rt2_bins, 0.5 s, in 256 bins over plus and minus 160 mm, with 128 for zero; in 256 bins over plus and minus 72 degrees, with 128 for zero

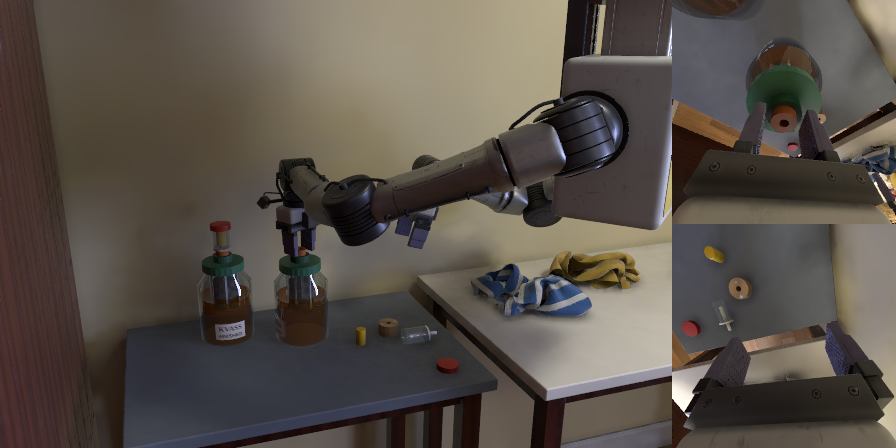R 502 -94 207, 20 22 -96, 74 -68 0, 94. L 647 169 229, 1 0 -100, -14 -99 0, 43. Camera -227 1241 715, 56 -78 -30, -82 -58 -2

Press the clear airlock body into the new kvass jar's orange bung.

0 128 128 128 128 128 128 0 122 125 148 128 130 131 136
